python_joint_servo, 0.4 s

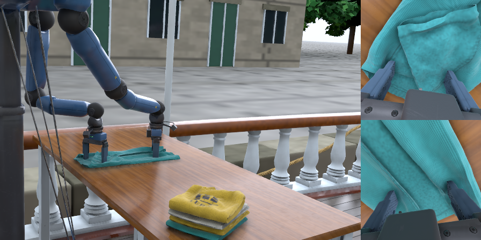R joints -23 35 40 0 -75 -131, 571 -6 17, 0 0 -100, 43 90 0, 93. L joints -51 -12 103 0 -91 82, 260 -2 19, 1 0 -100, 52 -85 1, 92. Torso joints 771. Base. Camera -477 -1854 612, 53 83 -20, 85 -53 6
right.servo_j([-0.403, 0.607, 0.702, -0.002, -1.309, -2.292])
right.gripper.move(0.093)
left.servo_j([-0.883, -0.205, 1.796, -0.004, -1.584, 1.430])
left.gripper.move(0.092)
torso.move(0.771)
base.move(0.000, 0.000, 0.000)

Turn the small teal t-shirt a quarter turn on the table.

right.servo_j([-0.408, 0.550, 0.881, -0.003, -1.430, -2.239])
left.servo_j([-0.877, -0.201, 1.869, 0.003, -1.674, 1.361])
